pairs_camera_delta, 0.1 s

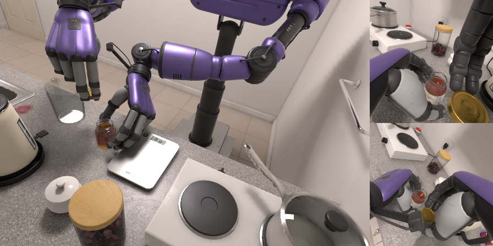R -323 -119 726, -15 76 63, 25 64 -72, 51, tips 26 41 218, 42 117 219, 11 118 219, -17 75 98, -39 73 89. L -270 38 745, -62 78 2, -63 -52 57, 88, tips 27 -25 218, 41 -139 219, 11 -139 219, -17 -70 116, -38 -68 105. Camera 1489, 14 -76 -63

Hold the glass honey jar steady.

R: position x=+0 y=+0 z=+0 grip=-15 thumb thumb_x=+1 thumb_y=+9 thumb_z=-1 index index_x=-1 index_y=-4 index_z=-1 middle middle_x=+0 middle_y=-4 middle_z=-1 ring ring_x=+0 ring_y=+0 ring_z=-1 little little_x=+1 little_y=-1 little_z=+0 | L: position x=-1 y=+0 z=+0 grip=-1 thumb thumb_x=+0 thumb_y=-2 thumb_z=+0 index index_x=+0 index_y=+3 index_z=+0 middle middle_x=+0 middle_y=+3 middle_z=+0 ring ring_x=+0 ring_y=+0 ring_z=+0 little little_x=+0 little_y=+0 little_z=+0
